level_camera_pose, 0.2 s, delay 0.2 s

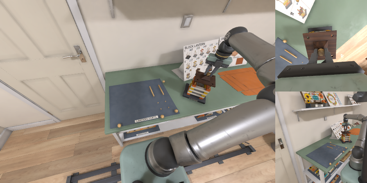R 470 381 489, 1 100 0, 88 -1 -48, 23. Base. Camera 588, 0 75 66, 100 0 0
R617595372501600500588499452023 B500500500

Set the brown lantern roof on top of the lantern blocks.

R618596372501600500588499452000
